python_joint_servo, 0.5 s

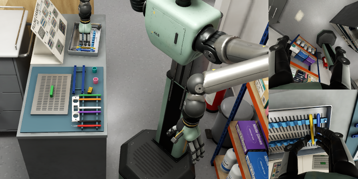R joints 71 117 -119 105 -41 3 28, 138 -612 65, 7 7 -99, 69 72 10, 13, tips 0 -16 145, 23 14 147, 0 14 147, -23 14 146. L joints -19 124 19 121 -70 25 -133, 421 398 351, 0 0 -100, 0 -100 0, 126, tips 0 76 145, 23 -74 147, 0 -74 147, -23 -74 147. Torso joints 915. Base. Camera 1143 795 1487, -50 -47 -73, -74 67 6
right.servo_j([1.243, 2.050, -2.077, 1.835, -0.714, 0.048, 0.486])
right.gripper.move(0.013)
right.move_thumb(0.000, -0.016, 0.145)
right.move_index(0.023, 0.014, 0.147)
right.move_middle(0.000, 0.014, 0.147)
right.move_ring(-0.023, 0.014, 0.146)
left.servo_j([-0.340, 2.156, 0.340, 2.105, -1.221, 0.436, -2.329])
left.gripper.move(0.126)
left.move_thumb(0.000, 0.076, 0.145)
left.move_index(0.023, -0.074, 0.147)
left.move_middle(0.000, -0.074, 0.147)
left.move_ring(-0.023, -0.074, 0.147)
torso.move(0.915)
base.move(0.000, 0.000, 0.000)

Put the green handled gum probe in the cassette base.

right.servo_j([1.217, 2.081, -2.003, 1.882, -0.767, 0.048, 0.482])
right.gripper.move(0.027)
right.move_thumb(0.000, -0.023, 0.145)
right.move_index(0.023, 0.021, 0.147)
right.move_middle(0.000, 0.022, 0.147)
right.move_ring(-0.023, 0.021, 0.147)
